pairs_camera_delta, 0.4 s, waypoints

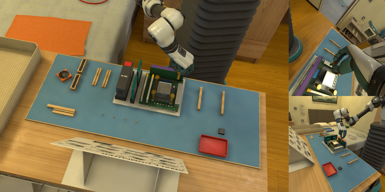R 144 -103 1221, -8 58 81, 97 23 -7, 11, tips 16 33 124, 23 58 125, 6 60 125, -10 42 59, -22 41 54. Base. Camera 1113, 5 -55 -83

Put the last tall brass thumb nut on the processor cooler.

position x=-9 y=-3 z=+2 rotation rx=-0.2 ry=+0.4 rz=-0.3 grip=-11 thumb thumb_x=+0 thumb_y=+4 thumb_z=-1 index index_x=-1 index_y=+0 index_z=+0 middle middle_x=+0 middle_y=-5 middle_z=-2 ring ring_x=+0 ring_y=+1 ring_z=-1 little little_x=+1 little_y=+0 little_z=-1 | base forward=-1 left=-2 turn_left=+0.0
